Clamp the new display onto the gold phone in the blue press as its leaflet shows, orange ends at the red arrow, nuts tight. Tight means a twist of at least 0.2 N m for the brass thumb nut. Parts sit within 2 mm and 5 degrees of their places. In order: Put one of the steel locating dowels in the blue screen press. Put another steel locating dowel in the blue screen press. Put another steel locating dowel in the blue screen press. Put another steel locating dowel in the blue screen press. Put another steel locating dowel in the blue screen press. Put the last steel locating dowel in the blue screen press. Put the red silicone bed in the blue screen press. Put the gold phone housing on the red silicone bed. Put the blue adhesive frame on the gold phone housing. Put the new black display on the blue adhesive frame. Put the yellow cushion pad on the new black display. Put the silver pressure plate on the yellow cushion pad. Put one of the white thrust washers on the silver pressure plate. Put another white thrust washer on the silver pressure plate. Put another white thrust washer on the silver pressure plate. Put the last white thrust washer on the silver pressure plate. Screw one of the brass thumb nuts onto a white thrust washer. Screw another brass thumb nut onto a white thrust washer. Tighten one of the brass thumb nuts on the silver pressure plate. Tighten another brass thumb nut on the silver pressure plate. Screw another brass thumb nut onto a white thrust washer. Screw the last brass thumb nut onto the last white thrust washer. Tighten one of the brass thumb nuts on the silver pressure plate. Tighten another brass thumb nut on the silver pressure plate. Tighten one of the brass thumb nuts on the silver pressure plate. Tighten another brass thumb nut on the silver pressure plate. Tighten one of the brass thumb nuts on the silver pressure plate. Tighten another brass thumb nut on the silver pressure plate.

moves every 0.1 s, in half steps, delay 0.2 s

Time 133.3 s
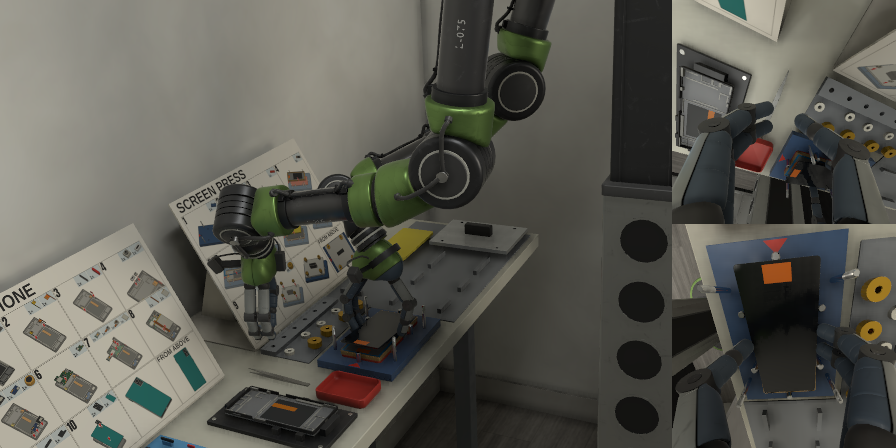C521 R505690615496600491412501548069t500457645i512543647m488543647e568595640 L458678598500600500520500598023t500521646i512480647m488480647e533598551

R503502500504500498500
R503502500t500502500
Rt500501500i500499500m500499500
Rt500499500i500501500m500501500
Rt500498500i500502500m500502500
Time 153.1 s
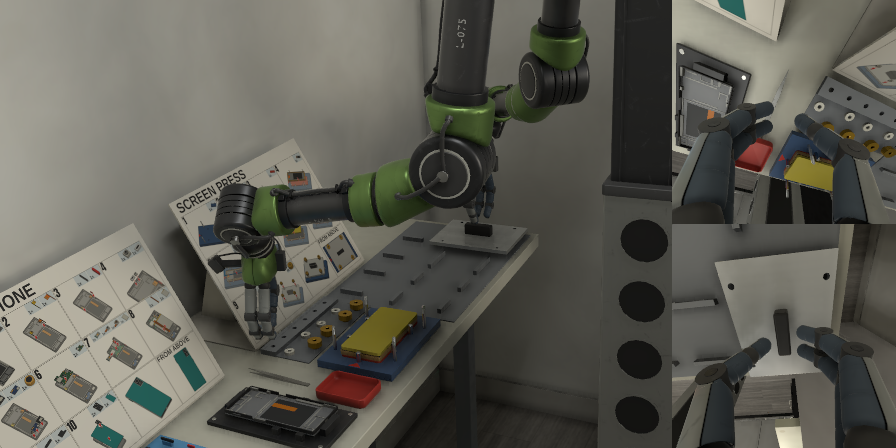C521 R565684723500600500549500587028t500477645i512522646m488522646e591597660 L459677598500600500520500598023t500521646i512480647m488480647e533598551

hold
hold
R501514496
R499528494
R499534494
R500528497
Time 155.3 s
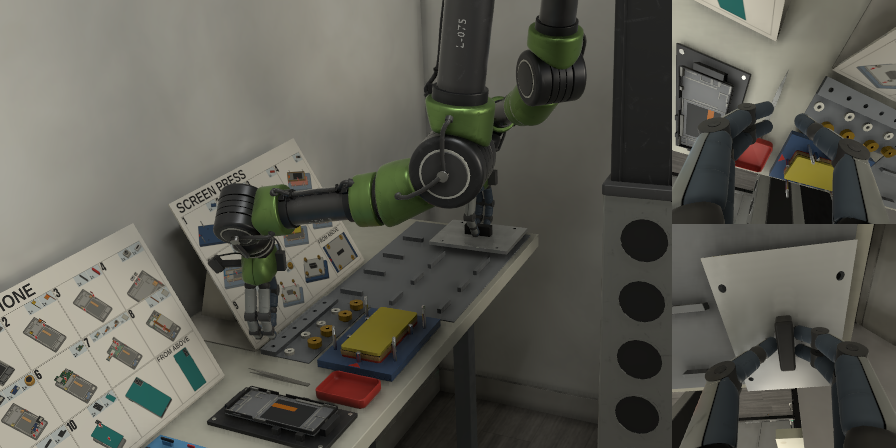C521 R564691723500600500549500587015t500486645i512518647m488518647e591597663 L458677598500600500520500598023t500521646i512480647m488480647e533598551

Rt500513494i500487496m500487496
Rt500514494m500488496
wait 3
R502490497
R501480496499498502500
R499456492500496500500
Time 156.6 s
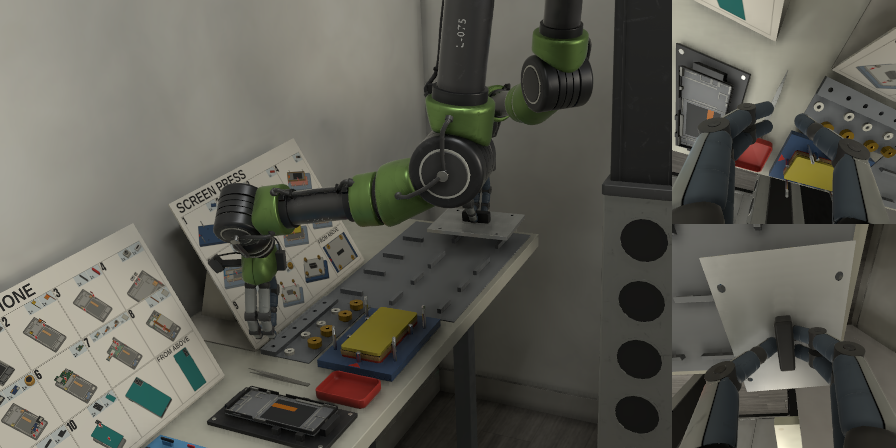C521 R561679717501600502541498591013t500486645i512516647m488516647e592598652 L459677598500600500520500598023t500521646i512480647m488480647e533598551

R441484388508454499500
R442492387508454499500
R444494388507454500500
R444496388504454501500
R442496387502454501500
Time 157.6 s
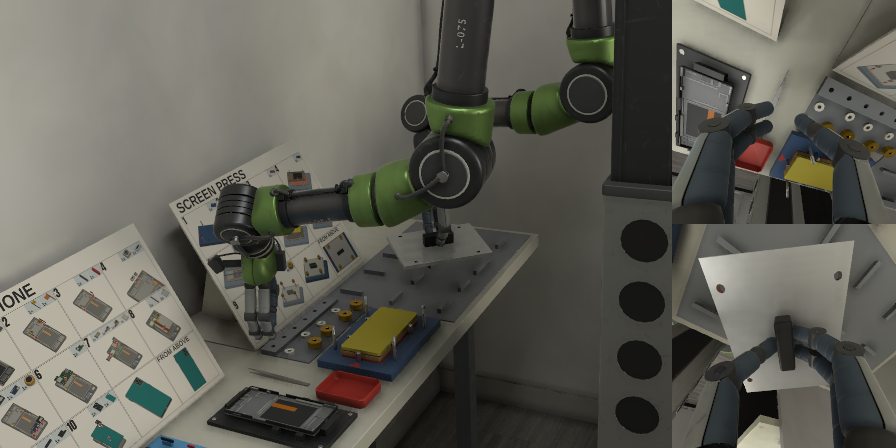C521 R536675670498599511474489596013t500486645i512516647m488516647e605598638 L458677598500600500520500598023t500521646i512480647m488480647e533598551

R444498388497454500500
R442498387496454502500
R442498387494454498500
R442496387492454497500
R440496387491454496500
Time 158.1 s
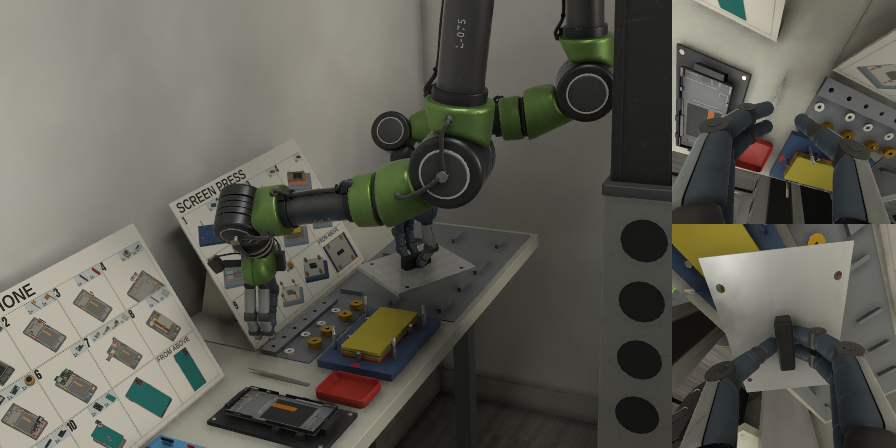C521 R523675646495600509443490582013t500486645i512516647m488516647e599599644 L458677598500600500520500598023t500521646i512480647m488480647e533598551

R440496387492454494500
R440498390492454494500
R445500396493458492500
R456504415493466492500
R468508439495476496500
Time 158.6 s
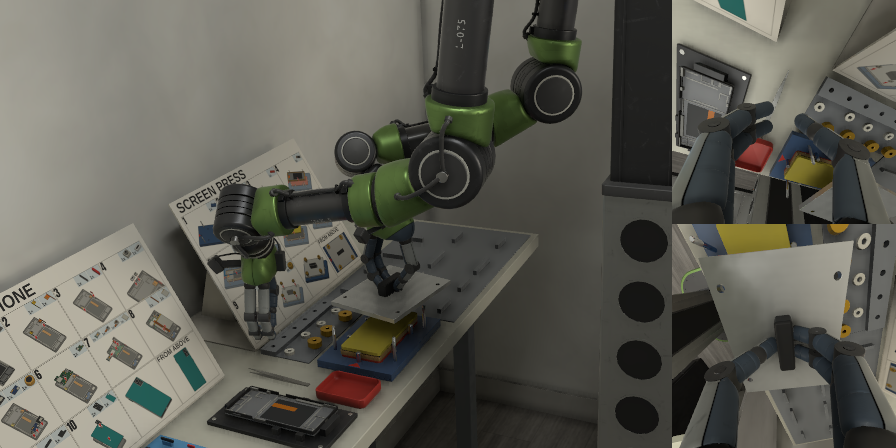C521 R510675623498600502419497558013t500486645i512516647m488516647e580598642 L458678598500600500520500598023t500521646i512480647m488480647e533598551

R484508465497484498500
R493504482t500513494i500487495
R498500493
hold
hold
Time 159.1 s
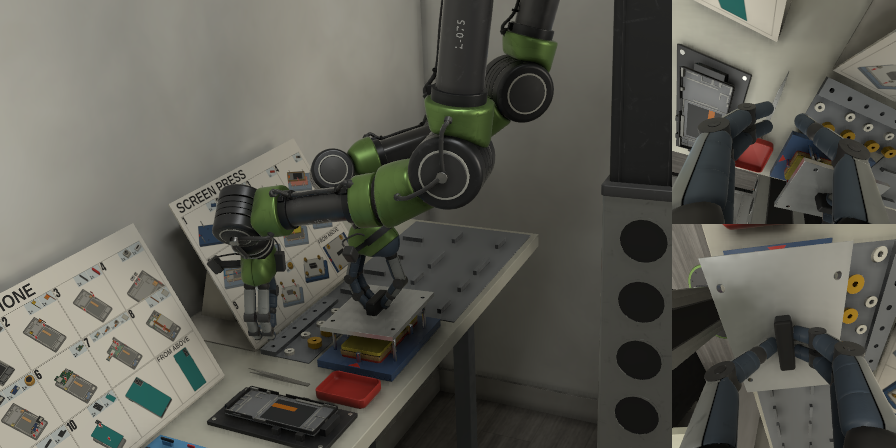C521 R505677614500600500412500548013t500486645i512516647m488516647e571596639 L458678597500600500520500598023t500521646i512480647m488480647e533598551

hold
hold
R503498502502500504500
R505502504502500507500
R508504503502500507500
hold
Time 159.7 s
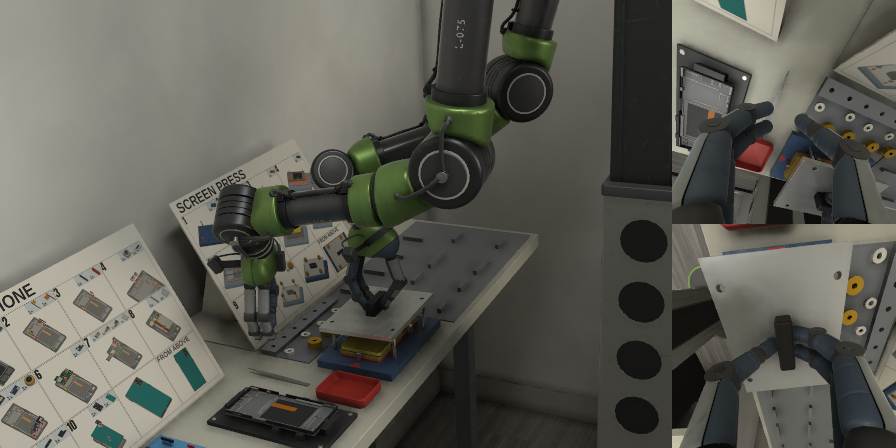C521 R505678614499600501412498548013t500486645i512516647m488516647e571596639 L458678598500600500520500598023t500521646i512480647m488480647e533598551

R503500500
R501500498
R500502500
R502504501
R502506501
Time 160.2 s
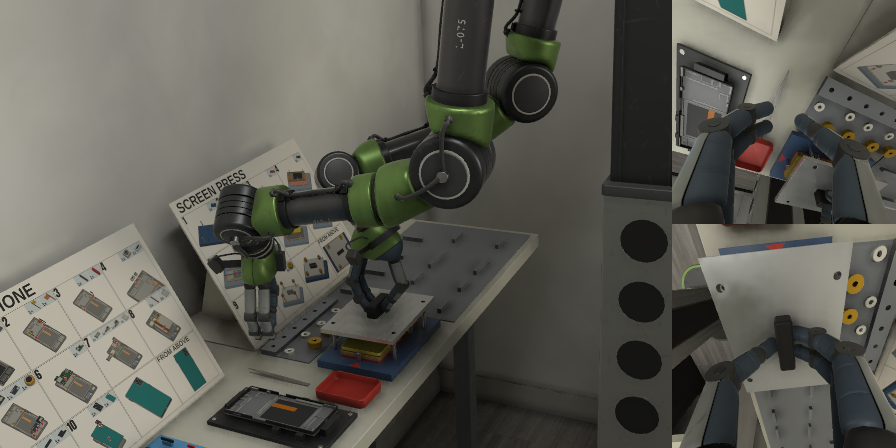C521 R506679614497600502412497548013t500486645i512516647m488516647e572596639 L458678598500600500520500598023t500521646i512480647m488480647e533598551

R503508500
R503510500
R503510500
R503510500
R503510500
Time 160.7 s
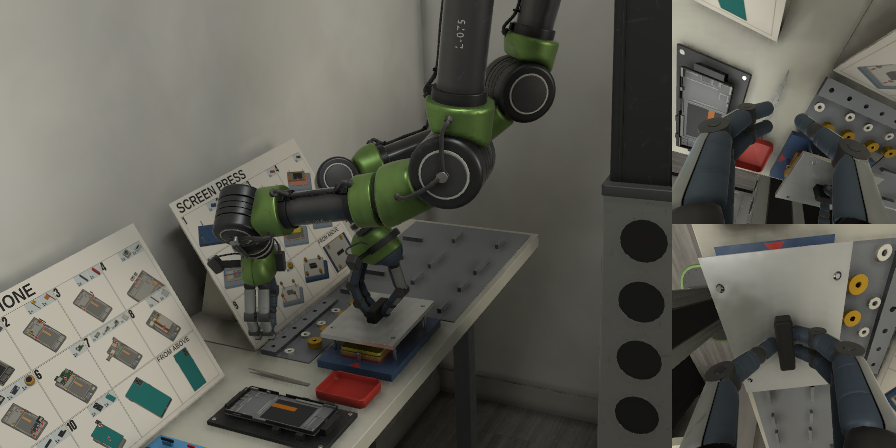C521 R506682615497600502412497548013t500486645i512516647m488516647e571596639 L458678598500600500520500598023t500521646i512480647m488480647e533598551

R503510500
R503508500
R502506501
R500504500
R502504501
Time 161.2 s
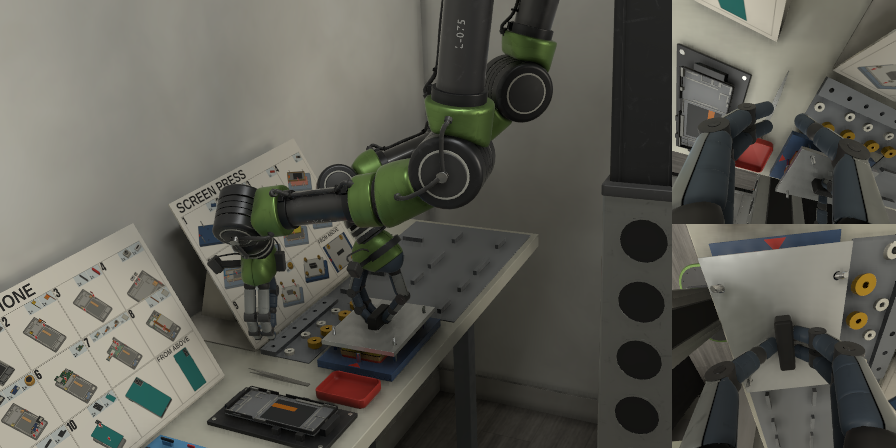C521 R506685614497600502412497548013t500486645i512516647m488516647e570595639 L458678598500600500520500598023t500521646i512480647m488480647e533598551

R503502500
hold
R503496500
Rt500512495m500488495
hold
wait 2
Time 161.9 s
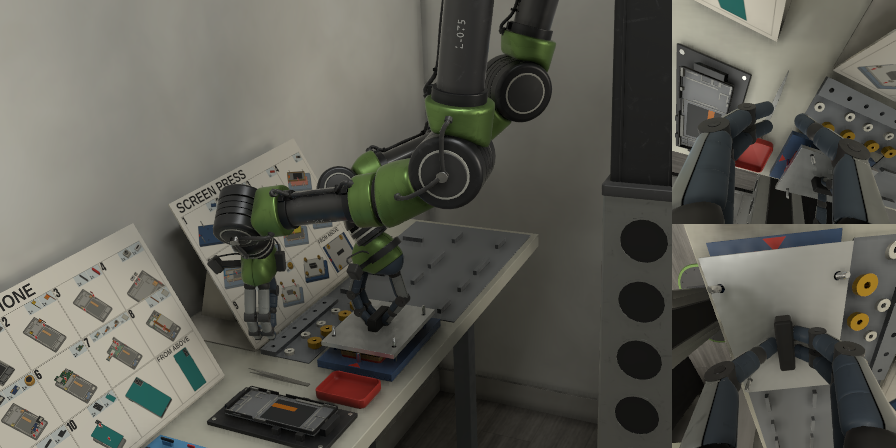C521 R506685614497600502412497548012t500486645i512516647m488516646e570595639 L458678598500600500520500598023t500521646i512480647m488480647e533598551

hold
R503500500t500507497i500492497m500493497
Rt500501500i500499500m500499500
Rt500499500i500501500m500501500
Rt500498500i500503500m500502500
Rt500497500i500503500m500503500
Rt500497500i500503500m500503500
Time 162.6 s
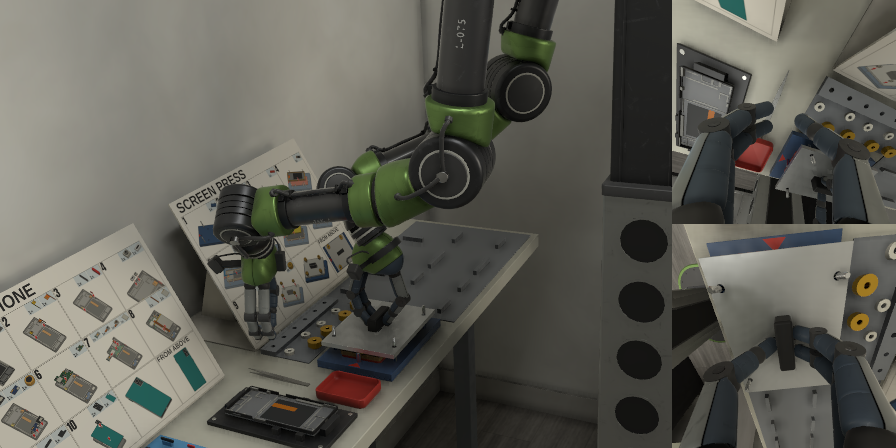C521 R506685614497600502412496548016t500485645i512518647m488518647e570595639 L458678598500600500520500598023t500521646i512480647m488480647e533598551

R502498501t500497500m500503500
Rt500497500m500501500
Rt500497500
hold
R503494500i500500499
R503486500
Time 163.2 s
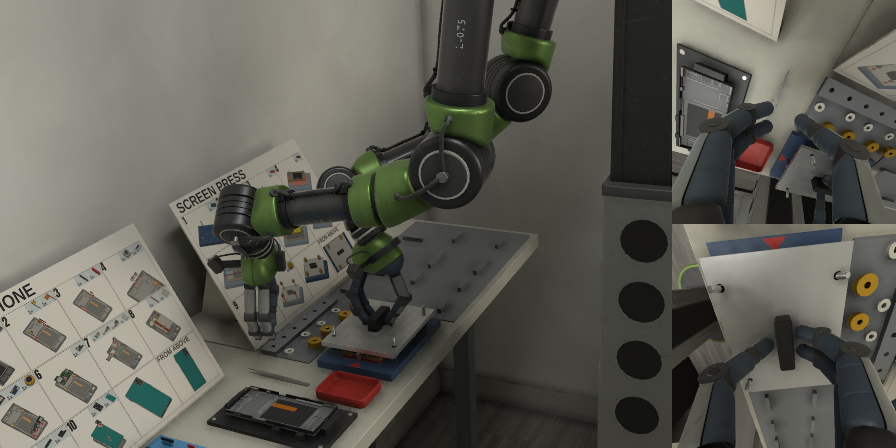C521 R506685615497600502412497548024t500479645i512521647m488521647e570595639 L458678598500600500520500598023t500521646i512480647m488480647e533598551

R503476500
R503470500
R502468504500506500500
R498472513500520500500
R494478525500536500500 L506504509
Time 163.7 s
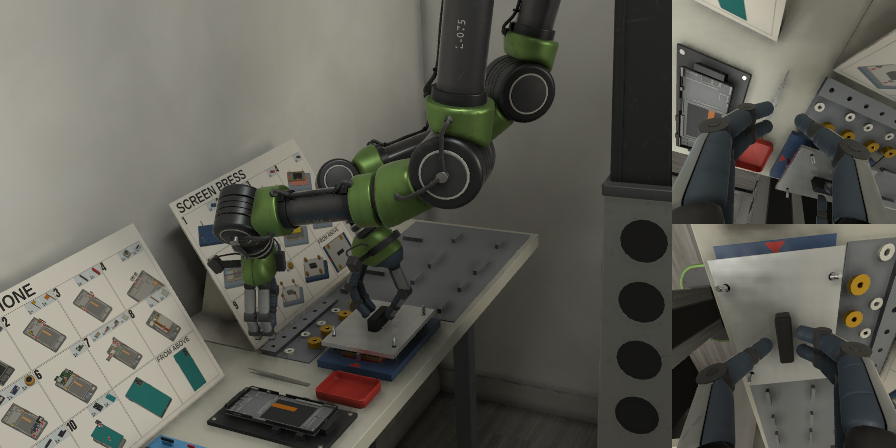C521 R506681614497600502413496548025t500479645i512521646m488521647e571596639 L458678598500600500520500598023t500521646i512480647m488480647e533598551

R488484536500550500500 L513514530500498500500
R486490545500560500500 L522528551500496500500
R484494548498566499500 L528542569500494500500
R486496549498568499500 L529546572500494500500
R484498548498570499500 L526544559
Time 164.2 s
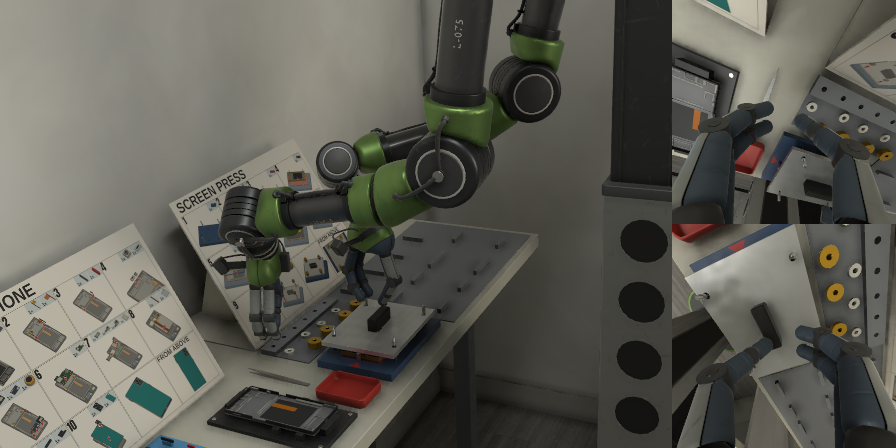C521 R504677621498600503432497573025t500479645i512521646m488521647e575597641 L460681603500600500518500598023t500521646i512480647m488480647e532598551

R486498549500570500500 L517534540502496501500
R484500548500568500500 L512522521
R484498548500568500500 L507512510
R482498547499568502500
R485500546499568502500 L502502501
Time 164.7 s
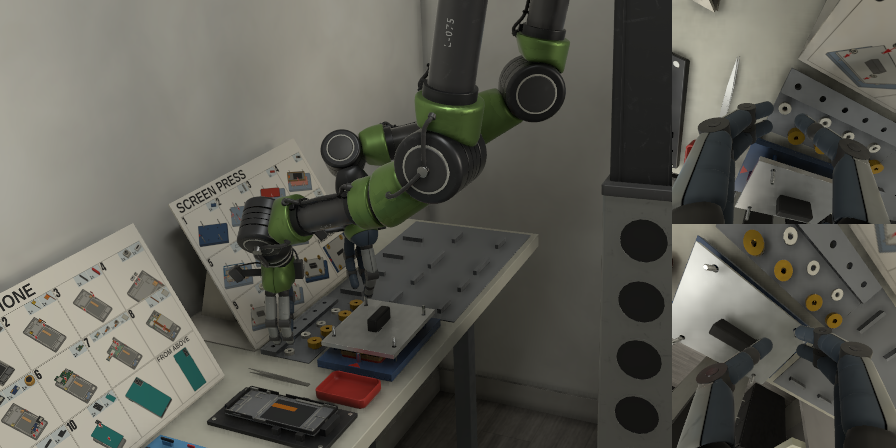C521 R500677631500600502477498597025t500479645i512521646m488521647e579597644 L464689613500600500515500599023t500521646i512480647m488480647e529598555

R486500549499568502500
R486498549500568500500
R484498548500570500500
R485500546499570502500
R485500546500568503500
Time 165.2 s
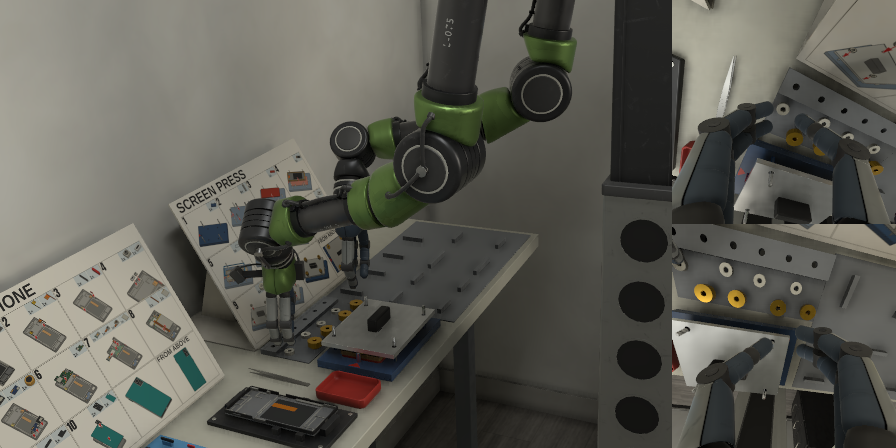C521 R496677643501600501533499594025t500479645i512521646m488521647e583598646 L465689614500600500515500599023t500521646i512480647m488480647e529598555

R485500546500568503500t500501500m500499500
R485498546500568503500t500504499i500497499m500496499
R488500543500562503500t500501500i500499500m500499500
R489498534502548501500t500499500
R492498524502534501500t500498501
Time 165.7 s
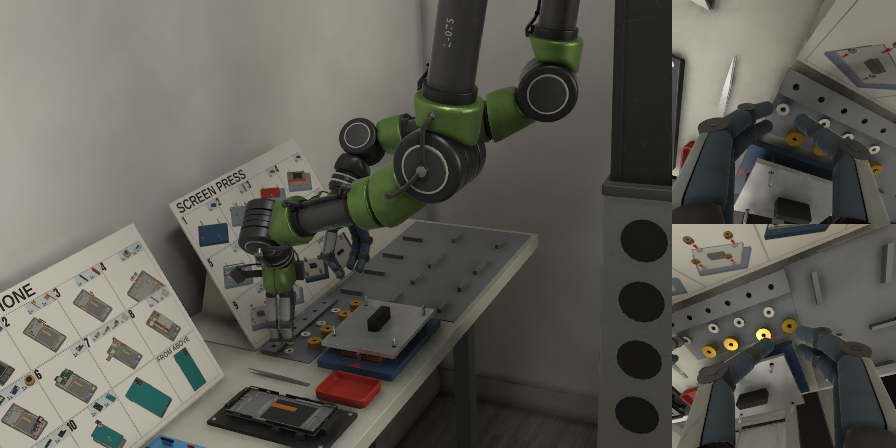C521 R493677652501600500572500570021t500481645i512520646m488519646e586598646 L465689614500600500515500599023t500521646i512480647m488480647e529598555

R495498514502520501500
R500498507500512500500
R500498503
hold
hold
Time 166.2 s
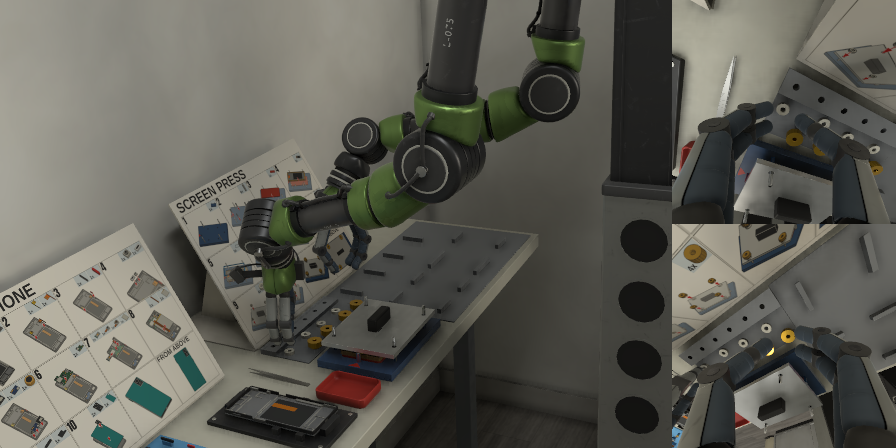C521 R491677657501600500585500553024t500479646i512520646m488519647e587598646 L465689614500600500515500599023t500521646i512480647m488480647e529598555

hold
L503512500
L504524501
L504528501
L503522500
L503516500
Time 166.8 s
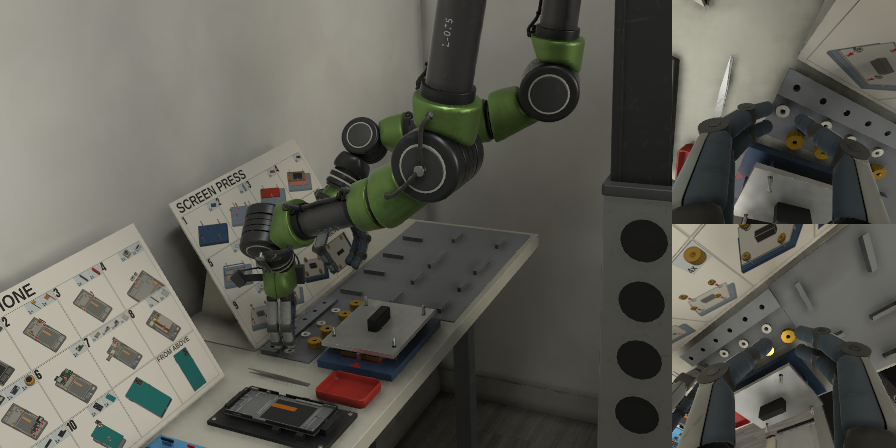C521 R491677657501600500585500553024t500479646i512520646m488519647e587598646 L465693614500600500515500599023t500521646i512480647m488480647e528598556

L501510498
L503506500
L501502498
hold
hold
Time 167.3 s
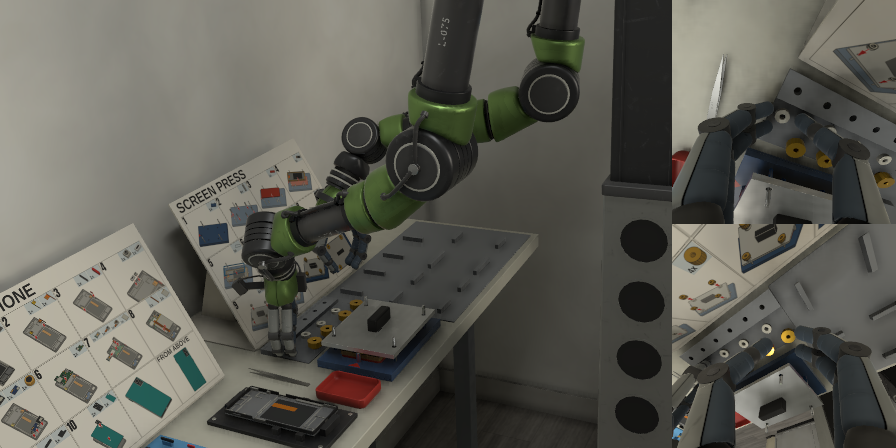C521 R491677657501600500585500553024t500479646i512520646m488519647e587598646 L465695614500600500515500599023t500521646i512480647m488480647e527597557

Lt500496500i500505500m500504500
Lt500495500i500506500m500505500
Lt500495500i500506500m500505500
Lt500495500i500506500m500505500
Lt500495500i500506500m500505500
Lt500495500i500506500m500505500
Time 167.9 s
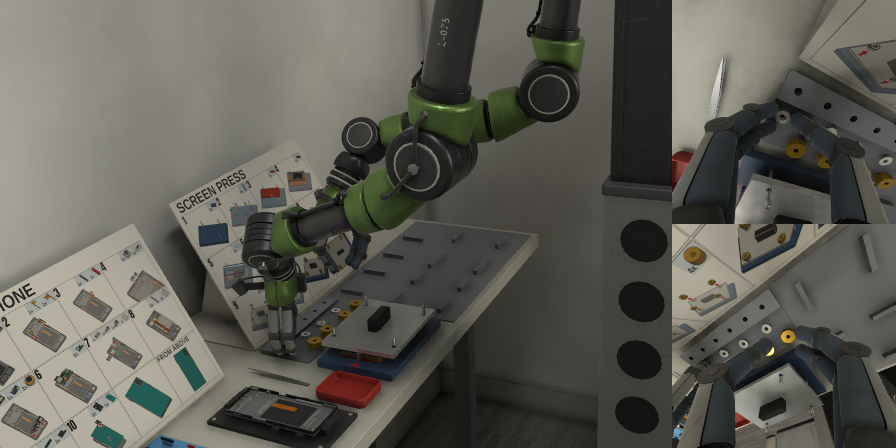C521 R491677657501600500585500553024t500479646i512520646m488519647e587598646 L465695614500600500515500599013t500516646i512486647m488485647e527597557

Lt500495500i500506500m500505500
Lt500495500i500506500m500505500
Lt500499500m500506500
L503500500t500498499i500503499m500502499
Lt500495497i500504497m500504497
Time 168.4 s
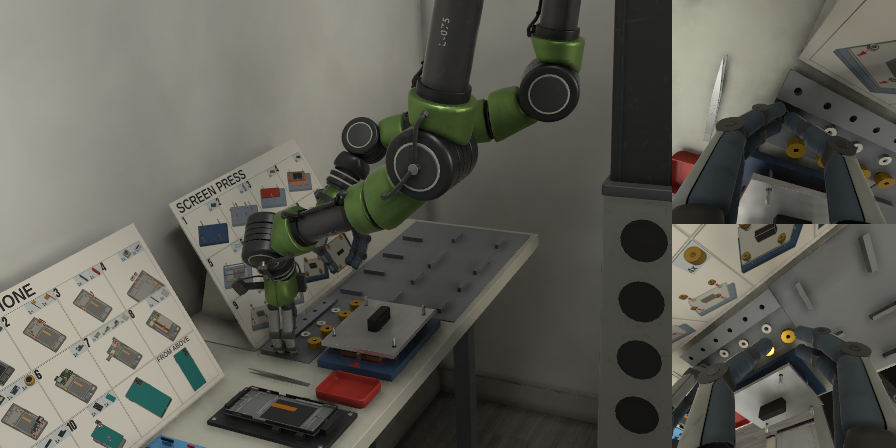C521 R491677657501600500585500553024t500479646i512520646m488519647e587598646 L465695614500600500515500599000t500509646i512494648m488492648e527597557

Lt500492496i500506496m500505496
Lm500506497
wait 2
L501494498
L503484500
L504464498
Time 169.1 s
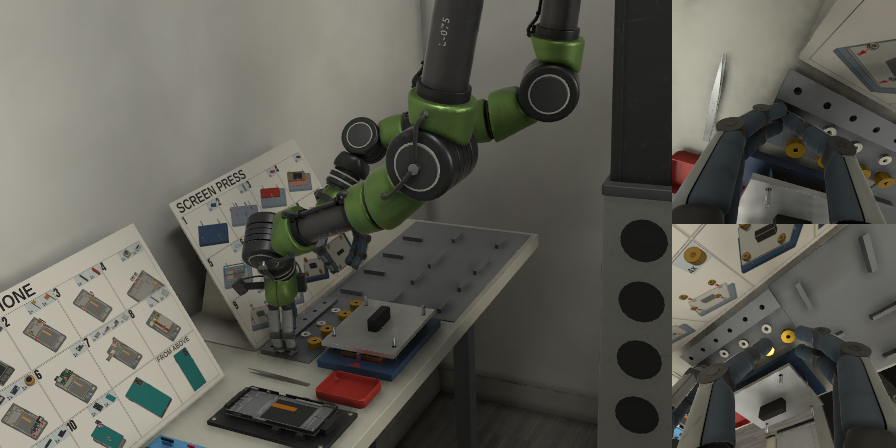C521 R491677657501600500585500553024t500479646i512520646m488519647e587598646 L465695614500600500515500599000t500508645i512494647m488492646e527597556

L510444497
L529428492
L551424488
L580442480
L594466478
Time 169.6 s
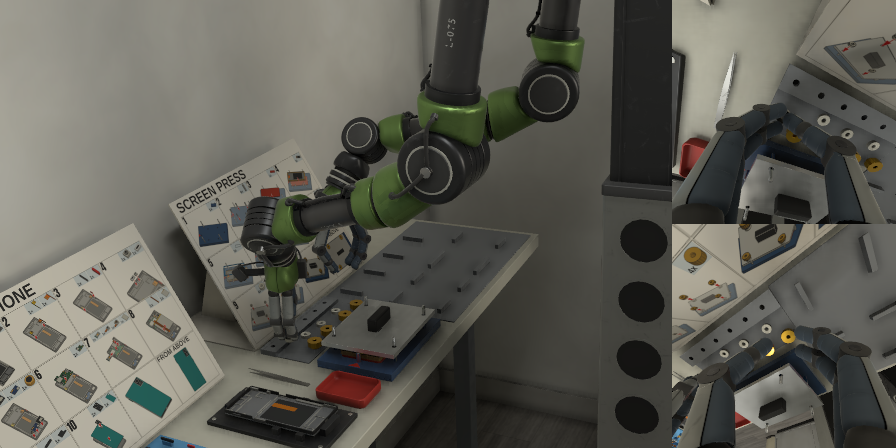C521 R491677657501600500585500553024t500479646i512520646m488519647e587598646 L467685613500600500515500599000t500508645i512494647m488492646e535599551

L584488478
L562498484
L538500489
L522500494
L512500497
